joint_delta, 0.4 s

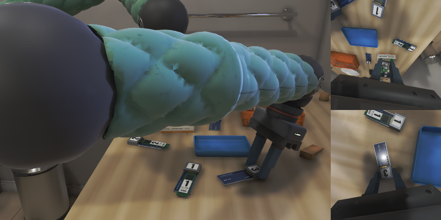R joints 99 5 -110 58 -63 96 29, 897 77 17, -32 -12 -94, -35 94 0, 34. L joints 116 35 -111 112 94 -102 -29, 716 172 141, 8 46 -88, -98 18 0, 21. Torso joints 467. Base. Camera 723 -441 359, -4 93 -37, 100 4 -2

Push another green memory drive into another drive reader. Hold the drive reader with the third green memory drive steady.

R501499500499500501500466 L486417470517294583272479 T499 B500500500
